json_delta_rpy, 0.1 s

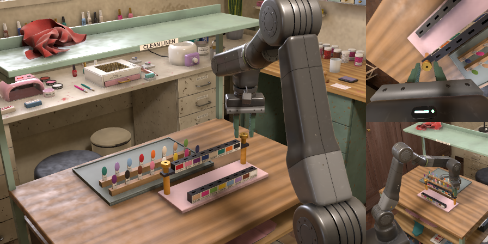R 580 -62 118, 0 0 -100, 31 95 0, 34. Base. Camera -573 523 706, 87 -29 -39, -33 -94 -3

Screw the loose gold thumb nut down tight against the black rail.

{"arm": {"position": {"x": -0.4, "y": 0.7, "z": 0.3}}}
